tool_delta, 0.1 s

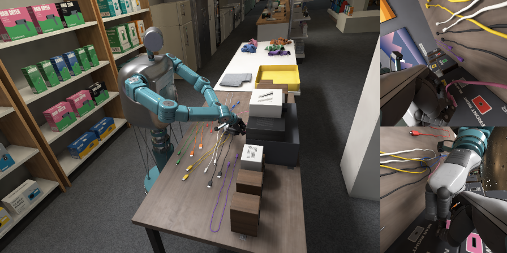R 226 727 1050, 54 81 -21, 30 5 95, 5, tips 15 33 107, 19 62 109, 6 45 63. L 205 722 1054, 86 35 -37, 40 0 92, 0, tips 16 -42 105, 20 -49 107, 7 -45 63. Base. Camera 830, -6 52 85, 99 12 0

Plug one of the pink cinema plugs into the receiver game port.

R497504501500500499495t502526479i505471477m500500501 L499504504499500500500t506476480i507524477m500500500
